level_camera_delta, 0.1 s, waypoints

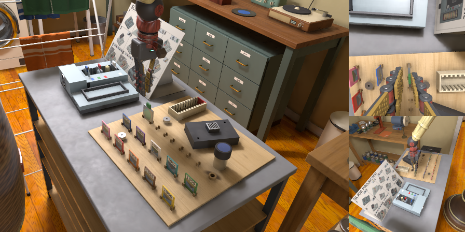R -51 536 907, -1 100 0, 78 1 62, 16. Base. Camera 671, 6 58 81, 100 -10 0

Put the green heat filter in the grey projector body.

R519515485499500499500 B500500500
